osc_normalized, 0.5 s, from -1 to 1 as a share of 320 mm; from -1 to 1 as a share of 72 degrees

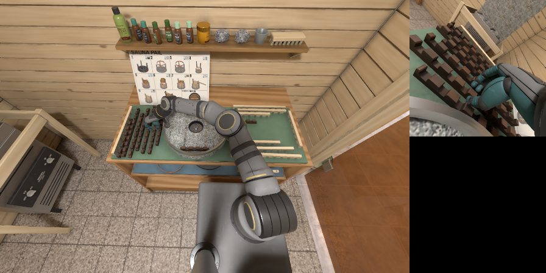R 472 447 37, 0 7 -100, 0 100 7, 19, tips 13 24 104, 20 56 106, 6 55 105. Base. Head 2 58. Camera 8 162 719, 52 2 -85, 3 -100 0

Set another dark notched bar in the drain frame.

[0.000, 0.000, 0.000, 0.000, 0.000, 0.000, 0.73, 0.000, 0.001, 0.000, 0.000, -0.006, -0.001, 0.000, -0.026, -0.001, 0.000, 0.000, 0.000, 0.000, 0.000]
